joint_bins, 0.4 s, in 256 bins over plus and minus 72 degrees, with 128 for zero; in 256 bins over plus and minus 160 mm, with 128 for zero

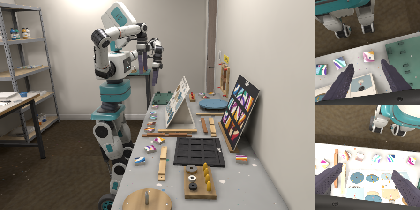R joints -19 133 58 115 -40 96 -123, 306 -212 368, 0 0 -100, 0 100 0, 128. L joints 116 32 -101 115 -60 86 -103, 326 98 210, -15 1 -99, 4 100 0, 70. Torso joints 388. Base. Camera 619 -1746 633, -14 94 -31, 99 14 -4

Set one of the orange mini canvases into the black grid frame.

128 128 128 128 128 128 128 255 110 125 114 127 111 114 125 140 128 128 128 128
